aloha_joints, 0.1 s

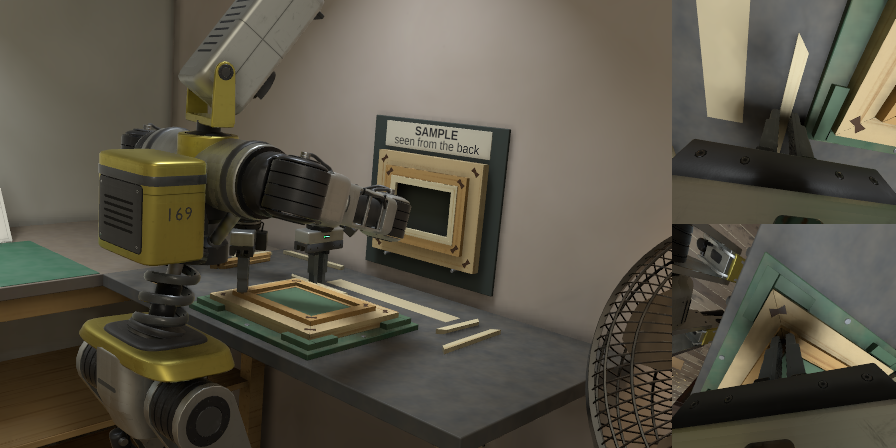R joints 75 -9 -91 111 76 -97 -17, 210 105 916, 1 0 -100, 69 72 1, 8. L joints 87 37 -101 94 -93 77 -32, 465 158 880, 0 0 -100, -100 0 0, 14. Torso joints 416. Base. Camera -720 -1091 1339, 69 70 -19, 72 -69 7
[1.519, 0.647, -1.764, 1.647, -1.631, 1.347, -0.564, 0.12, 1.312, -0.160, -1.580, 1.930, 1.335, -1.691, -0.304, 0.07, 0.416, 0.000, 0.000, 0.000]

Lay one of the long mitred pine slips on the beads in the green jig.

[1.520, 0.647, -1.764, 1.645, -1.629, 1.348, -0.567, 0.00, 1.303, -0.160, -1.598, 1.925, 1.321, -1.680, -0.306, 0.08, 0.414, 0.000, 0.000, 0.000]
